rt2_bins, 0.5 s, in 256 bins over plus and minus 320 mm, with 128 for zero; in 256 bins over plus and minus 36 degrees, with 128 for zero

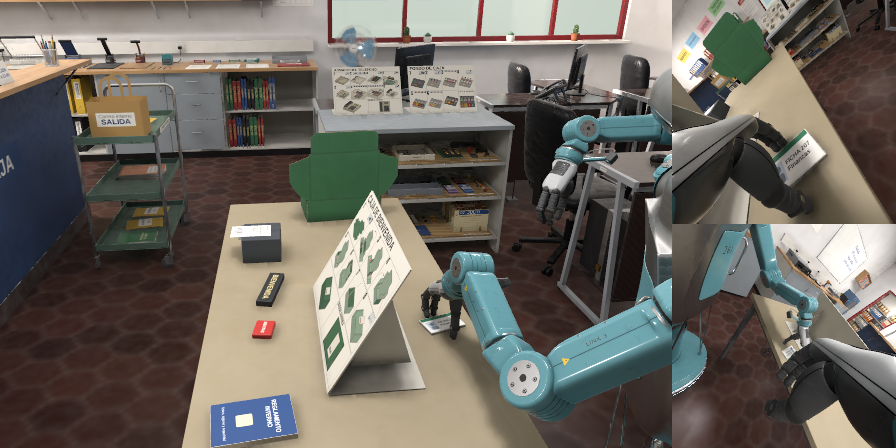R 330 -322 202, 0 0 -100, 42 91 0, 31, tips 15 24 124, 21 70 125, 4 70 125. L 526 -48 14, 1 -1 -100, -72 70 -2, 78, tips 15 0 125, 21 -93 126, 4 -93 125. Base. Camera 311 1037 715, 37 -84 -39, -92 -40 0

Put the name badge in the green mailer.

0 128 128 128 128 128 128 172 128 128 128 128 128 128 128 128 128 128 128 128 128 128 128 67 128 126 128 128 130 128 128 130 128 128 128 128
